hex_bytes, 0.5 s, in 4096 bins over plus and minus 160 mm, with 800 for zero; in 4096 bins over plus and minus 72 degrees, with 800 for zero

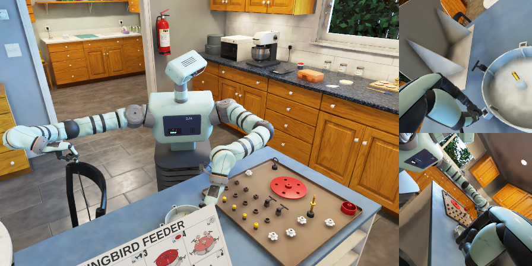R -469 551 864, 42 91 4, 90 -42 9, 0, tips 18 37 67, 15 40 105, 5 37 63. L 29 676 708, 0 100 1, 33 -1 94, 3, tips 12 -27 104, 14 -47 106, 6 -38 53. Base. Camera 752, 0 45 89, 100 1 0

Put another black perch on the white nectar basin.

8058067FE800800800FFF8008008008008008008008008008147E18178087FF811FFF800800800800800800800800800800800800
